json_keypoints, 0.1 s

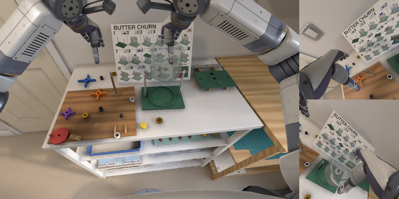R 560 -119 272, 0 -1 -100, 100 0 0, 96, tips 16 -19 120, 22 114 119, 4 113 123, -12 108 121, -28 104 102. L 610 137 256, 0 0 -100, -100 0 0, 96, tips 15 12 123, 21 -106 124, 4 -106 125, -13 -107 122, -28 -104 102. Base. Head -6 51. Camera 127 -7 531, 63 -7 -77, -11 -99 0
{"right": {"points": [560.5, -118.4, 392.0, 502.4, -119.5, 272.0, 618.4, -119.4, 271.9], "thumb": [15.6, -19.3, 120.1], "index": [21.7, 114.4, 119.1], "middle": [4.2, 112.6, 123.2], "ring": [-12.2, 107.6, 121.4], "little": [-28.4, 104.5, 101.9]}, "left": {"points": [610.5, 136.6, 375.7, 552.4, 136.6, 255.7, 668.4, 136.6, 255.6], "thumb": [15.0, 12.0, 123.1], "index": [21.1, -105.6, 124.2], "middle": [3.9, -106.2, 125.3], "ring": [-12.6, -106.9, 121.5], "little": [-28.1, -104.4, 102.2]}, "base": [0.0, 0.0, 0.000], "head": [-0.108, 0.882]}

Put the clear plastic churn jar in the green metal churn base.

{"right": {"points": [560.3, -117.4, 336.8, 502.4, -117.9, 216.7, 618.4, -117.8, 216.9], "thumb": [12.3, 25.4, 124.3], "index": [18.7, 78.9, 125.9], "middle": [5.9, 87.8, 125.3], "ring": [-9.6, 94.2, 124.2]}, "left": {"points": [610.0, 135.8, 376.2, 552.0, 135.9, 256.3, 668.0, 135.8, 256.2]}}
